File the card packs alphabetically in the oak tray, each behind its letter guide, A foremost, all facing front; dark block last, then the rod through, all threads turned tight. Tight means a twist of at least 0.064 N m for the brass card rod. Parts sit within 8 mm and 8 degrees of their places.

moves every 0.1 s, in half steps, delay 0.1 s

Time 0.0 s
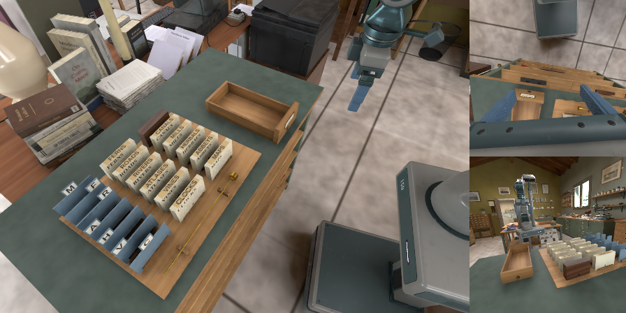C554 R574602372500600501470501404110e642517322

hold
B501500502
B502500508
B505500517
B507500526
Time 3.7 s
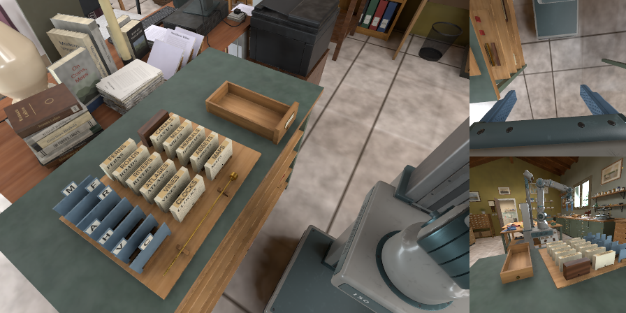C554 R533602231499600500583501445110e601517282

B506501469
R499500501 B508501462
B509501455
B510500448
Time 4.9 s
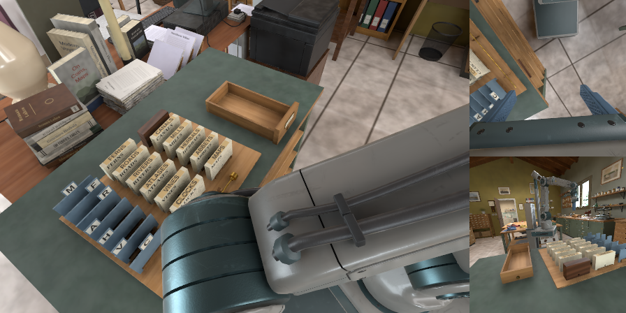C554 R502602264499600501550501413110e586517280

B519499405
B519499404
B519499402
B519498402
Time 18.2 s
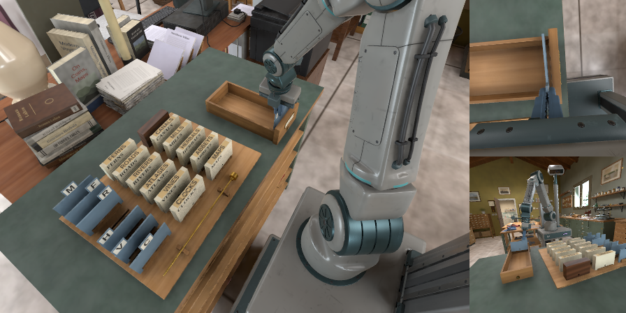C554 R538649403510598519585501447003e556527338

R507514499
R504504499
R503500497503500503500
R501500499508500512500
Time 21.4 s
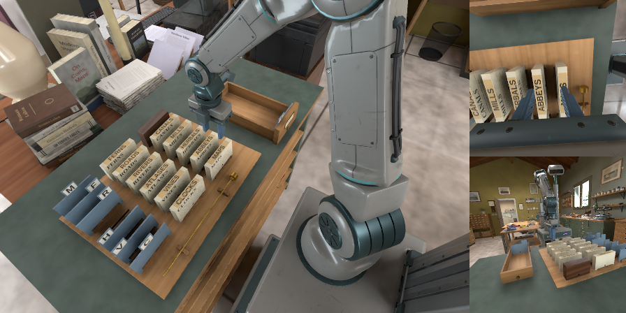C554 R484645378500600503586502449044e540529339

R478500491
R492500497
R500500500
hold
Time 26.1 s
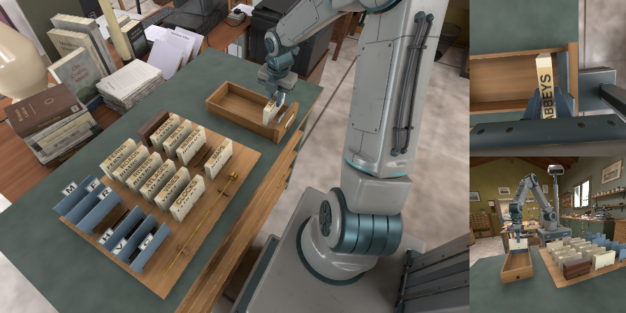C554 R536649415504600508585501447020e561533350

R501538501491500505500e518524535
R506544503488500508500e524532541
R508544500490500507500e522530536
R516530494
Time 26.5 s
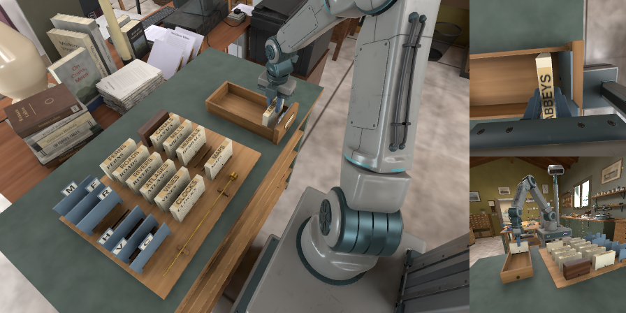C554 R536656416501600504585501447020e563538356

R523514487499500501500
R519504488
R509502495
R500504500
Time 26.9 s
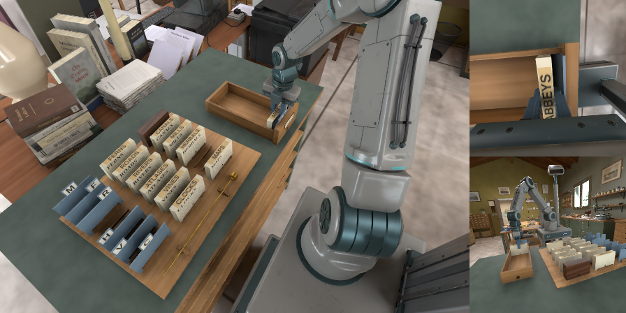C554 R540661414499600501585502447020e566539358

R496506501
R496504501
hold
hold
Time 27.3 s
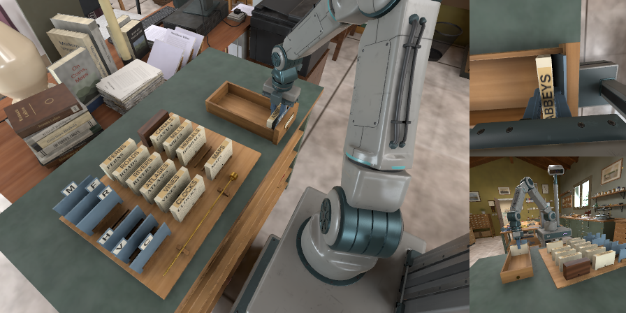C554 R539662414499600501585501447020e566540359

R500502500500500500510
R500502500500500500505
hold
hold
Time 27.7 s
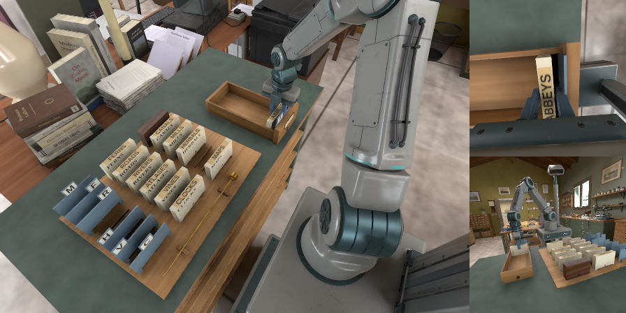C554 R539662414499600501585501447025e566540359

R500496500
R496478496
R492454488
R487424480
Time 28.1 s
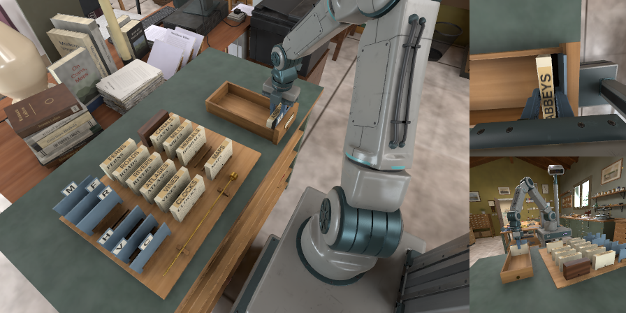C554 R539661414499600501585501447025e566539358

R479410471
R454428458
R427458444500500500519
R409482439
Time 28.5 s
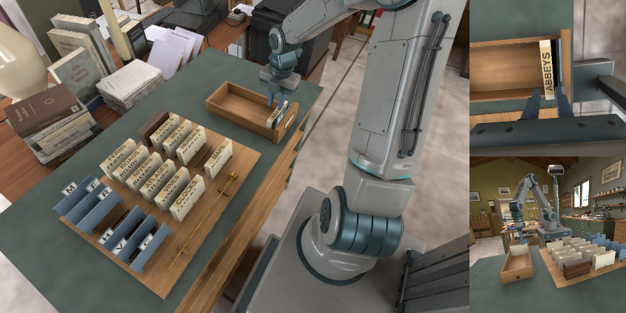C554 R534645408499600501585501447025e564531346

R405496438
R404502436
R402502438499498501500
R404502436
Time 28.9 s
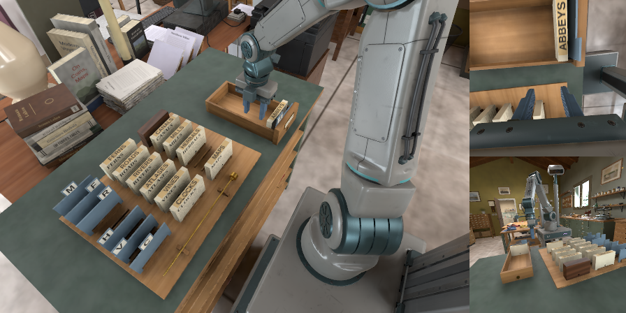C554 R515643395500600501585501447044e556528340

R405502438
R405504438
R402504438
R402502438500498500500
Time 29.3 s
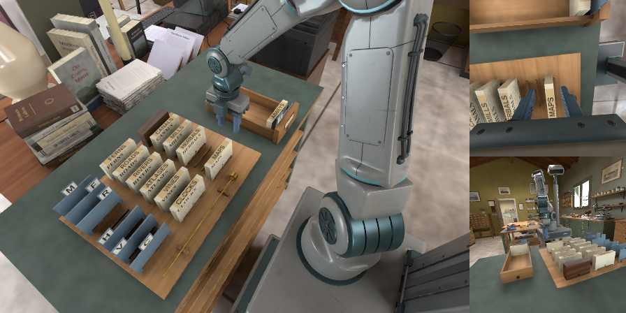C554 R495643381499600501585501448044e547528338

R405502438
R405502438
R404504436
R402502438
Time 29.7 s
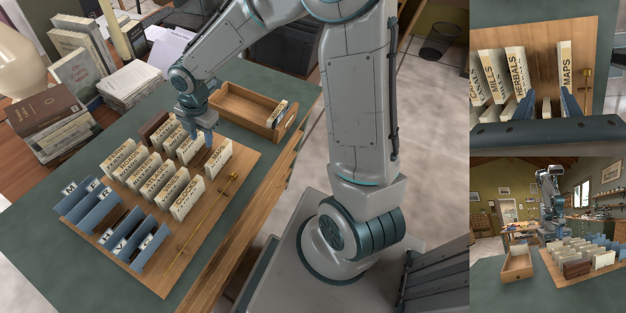C554 R476644368499600501586501449044e537529338

R404502439500498500500
R408502441
R415504442
R433502456
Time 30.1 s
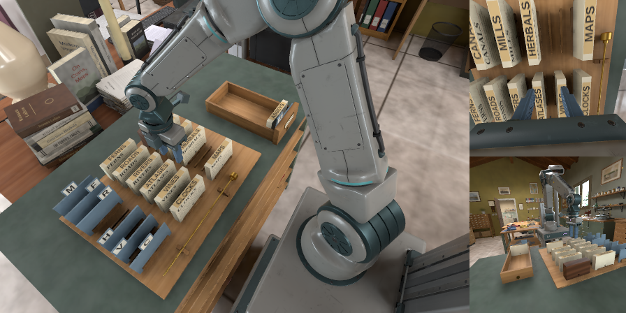C554 R456644355499600501586501449044e525533337

R455502471
R478500488
R493500495
hold
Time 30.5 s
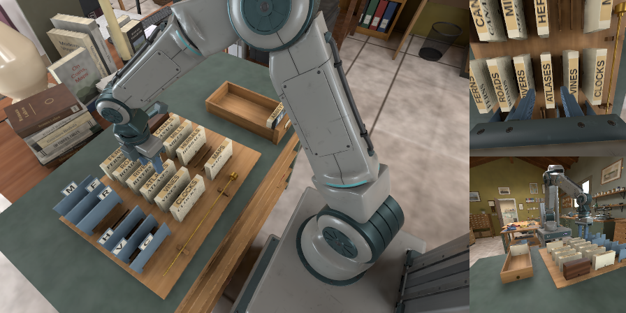C554 R446645348499600501586501449044e518537336

hold
R500520500
R500540500
R501558499
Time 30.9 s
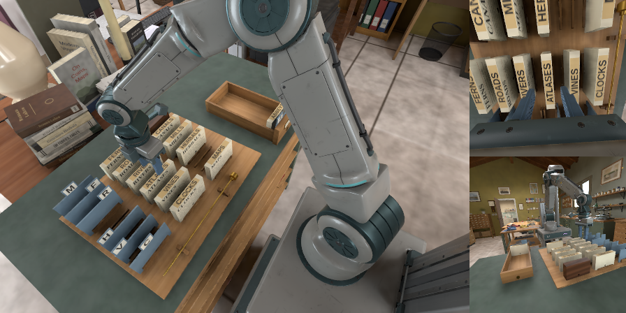C554 R446647348499600501586501449044e517537336

R501564499
R501556499
R500542500
R500522500
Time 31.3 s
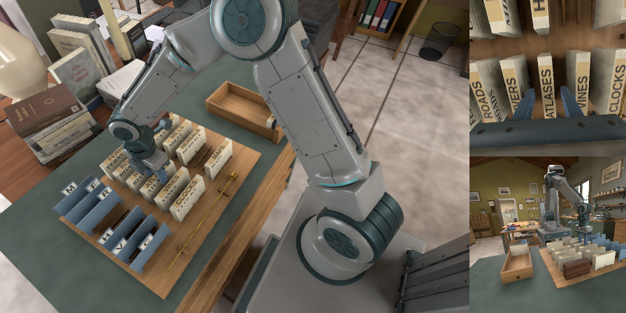C554 R446659348499600500586501449044e512542339

hold
hold
R500500500500500500460
R500500500500500500460
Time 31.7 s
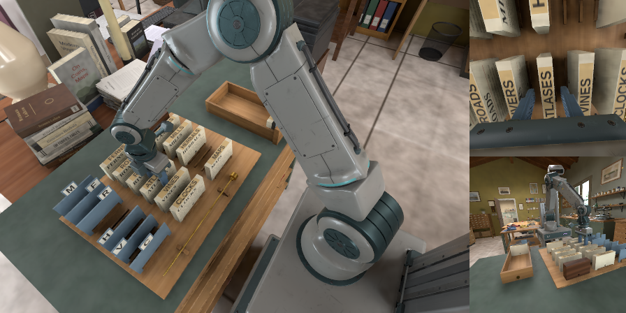C554 R446661348499600500586501449042e511543340

R500500500500500500473
hold
R500496500
R500478500
R500452500
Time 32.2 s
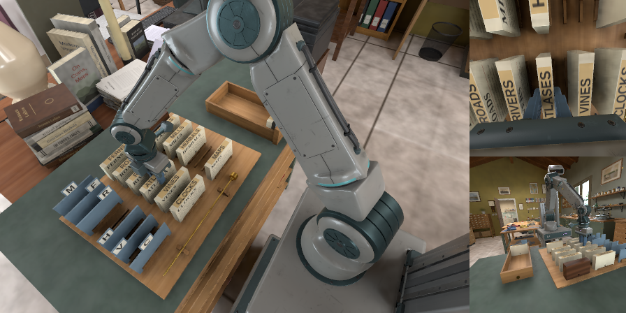C554 R446661348499600500586501449020e511543340

R500422500
R501402501
R514396512
R531406525
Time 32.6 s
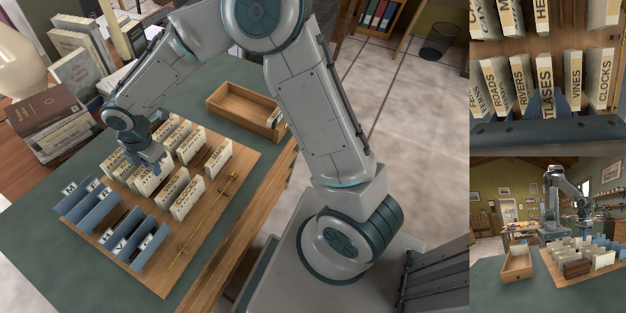C554 R446647348499600501586501449020e517537336

R557438548
R576472563501500499500e559478503
R588496569
R589504570501502499500
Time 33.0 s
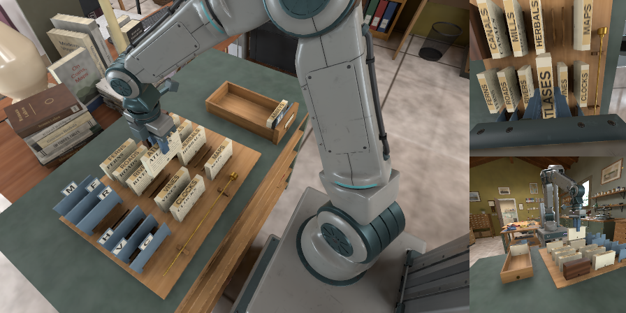C554 R456633356499600501586501449020e529530334

R589506570501502499500
R589506570503500497500
R589506570503500497500
R588506569
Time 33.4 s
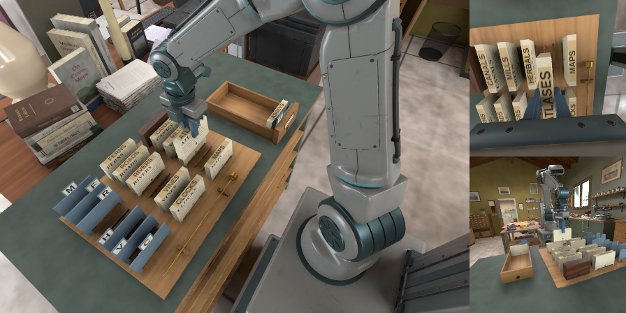C554 R474634371500600503586501449020e539528335

R589508570501502499500
R587506572503502497500
R588506569
R588506569503500497500
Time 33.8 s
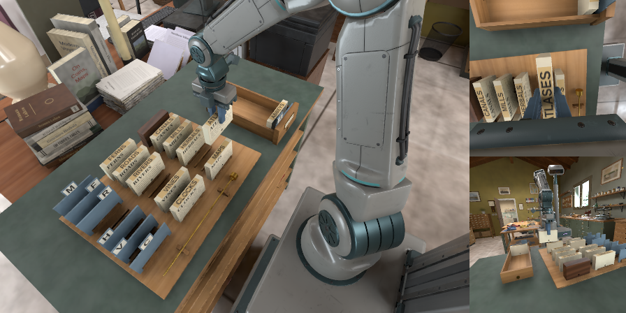C554 R492636386501600504585501448020e546527337

R589508570
R587512572504502499500
R586518570
R583524567503500497500
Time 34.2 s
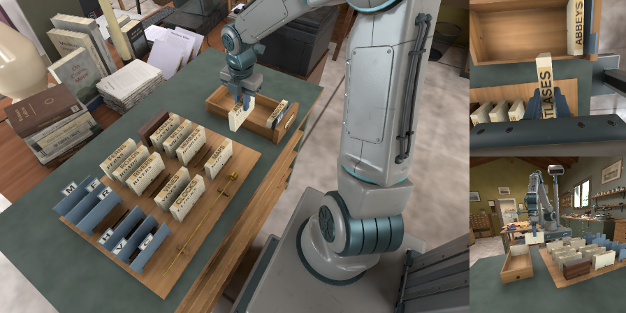C554 R510638401502600506585501448020e552528341

R582528566503500497500
R575528559
R557522545503502497500
R538514530
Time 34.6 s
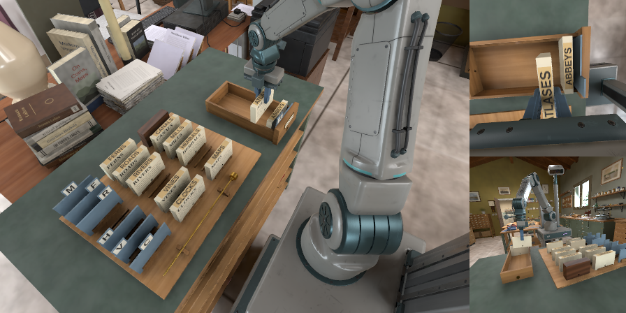C554 R527644415504600507585501447020e558532349

R519508515
hold
hold
hold
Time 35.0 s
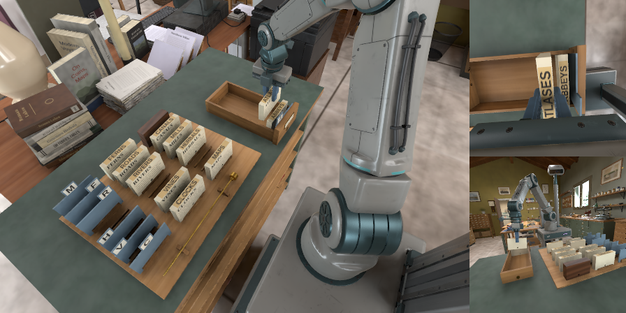C554 R532646419505600508585500447020e559534351

hold
hold
R496508496501500501500
R493518493
R495524491
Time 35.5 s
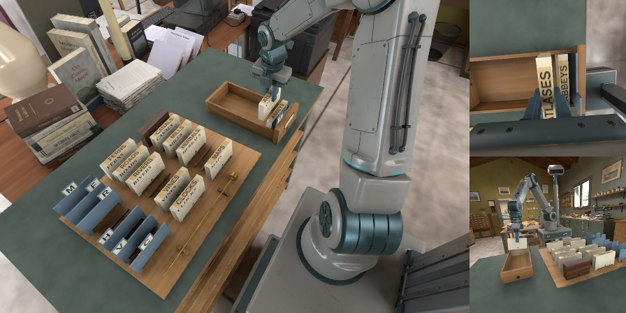C554 R532646419504600509585501447020e559534351

R496524493
R499530499497500503500
R501536501491500505500
R503544503488500508500
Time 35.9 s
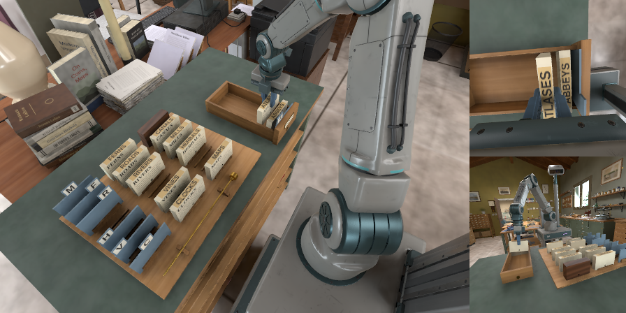C554 R531652418504600509585501447020e559536353

R507544502490500507500
R517530492493500504500
R525514486
R520504487
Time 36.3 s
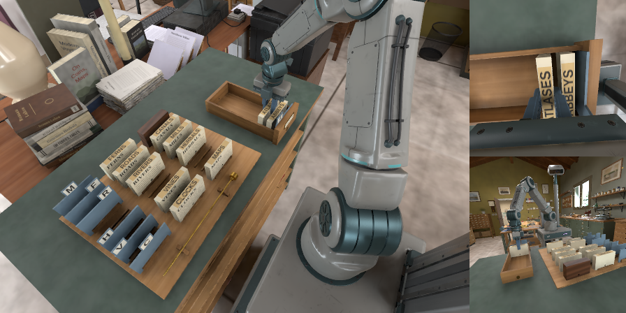C554 R533660418500600501585501447020e562541360

R510502493
R501506499
R499508501
hold
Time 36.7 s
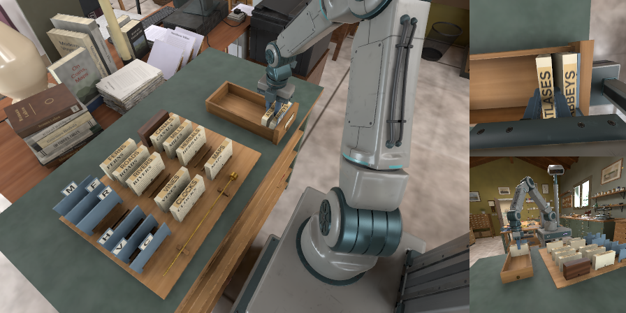C554 R535661416499600501585501447020e563541359

hold
hold
R499502501500500500510
R499502501500500500505
hold
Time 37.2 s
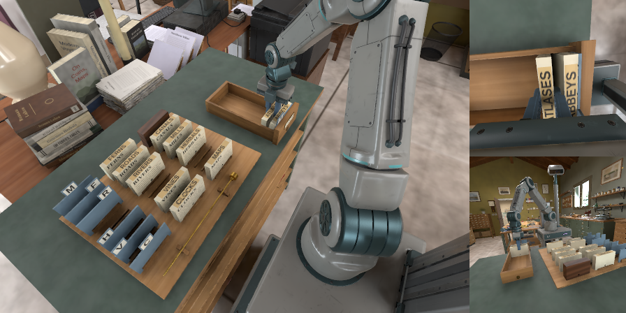C554 R535662417500600501585501447020e563541360

hold
R499488496
R495468491
R489440485
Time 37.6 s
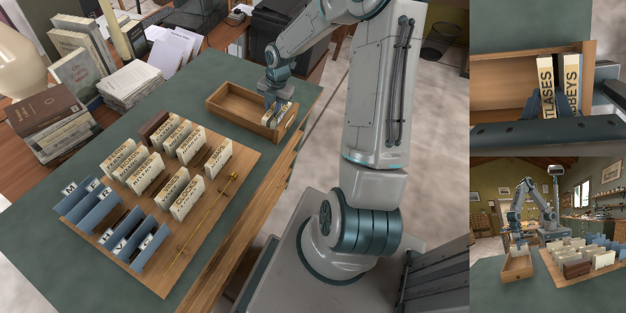C554 R535661417500600501585501447025e563541360

R485416478
R473416462
R456438440
R443464422500500500511
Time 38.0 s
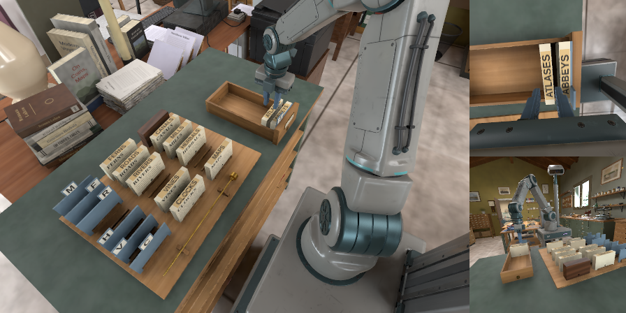C554 R532646412500600501585501447025e562533349

R436484415
R435494411
R432498411
R433496412499498501500
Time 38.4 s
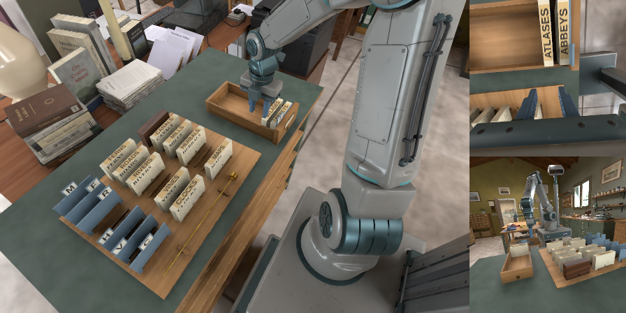C554 R519642394500600502585501447036e557526338

R435496411
R435498411
R432498411
R432498411
